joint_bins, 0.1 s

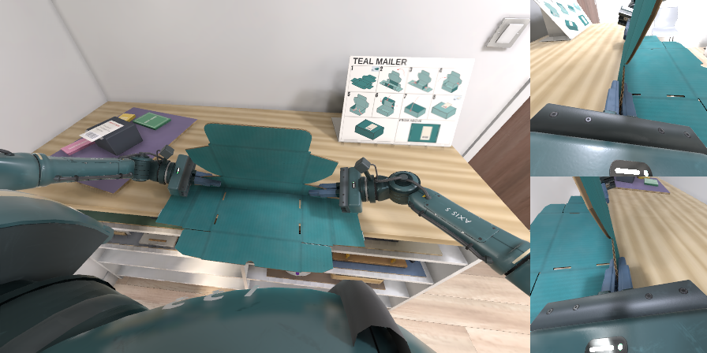R joints 59 27 -76 75 -52 47 -96, 504 42 40, -4 92 -40, 94 17 28, 2. L joints 59 78 -96 87 2 55 -141, 436 314 40, 36 -90 -26, -92 -28 -29, 2. Torso joints 382. Base. Head 22 45. Camera 104 30 473, 66 26 -71, 37 -93 0

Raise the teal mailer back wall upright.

129 128 127 128 128 128 132 1 128 128 128 128 128 127 131 0 128 128 128 128 128 128
